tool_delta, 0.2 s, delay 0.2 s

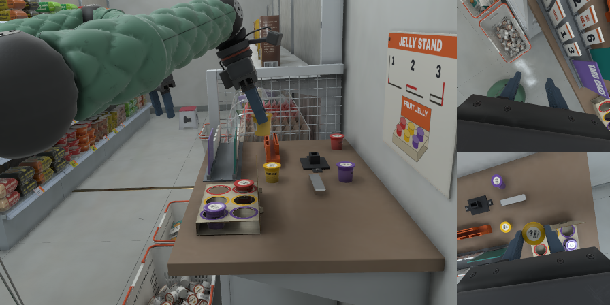R 57 179 836, 35 94 -2, -5 0 -100, 43. L -196 226 1155, 14 98 12, 67 0 -74, 50. Base. Camera 375, -2 29 96, 100 5 0

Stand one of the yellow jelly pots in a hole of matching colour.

R438549551500499500498 L500500500 B500500500
